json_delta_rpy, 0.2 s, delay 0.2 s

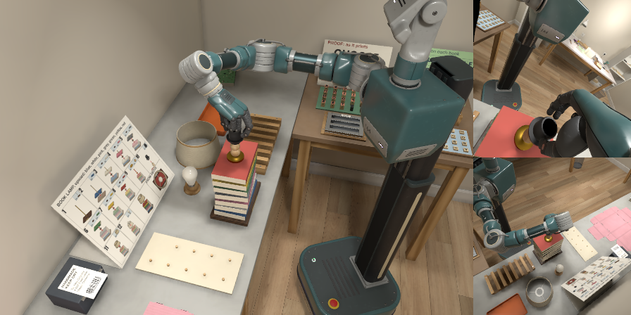R 496 -117 341, -2 1 -100, -77 64 2, 42, tips 15 18 124, 24 75 125, 7 75 125, -10 40 66, -21 39 60. Base. Camera 690 728 1054, -16 -70 -69, -97 24 -1

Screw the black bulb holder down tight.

{"arm": {"position": {"x": -0.2, "y": -0.3, "z": 0.0}, "grip": 0.44}}
